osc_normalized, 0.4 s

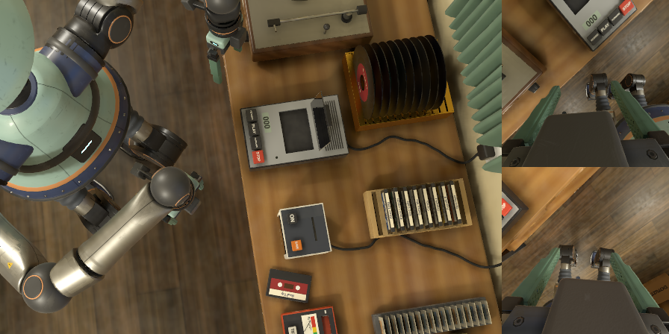R 409 29 171, 0 0 -100, 0 -100 0, 80. L 297 328 185, 11 -13 -98, 13 -98 15, 80. Camera 604 -7 1331, -11 15 -98, 81 59 0

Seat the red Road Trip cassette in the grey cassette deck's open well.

[0.000, 0.000, 0.000, 0.000, 0.000, 0.000, -1.00, 0.082, -0.152, -0.041, -0.216, -0.147, 0.073, -1.00]
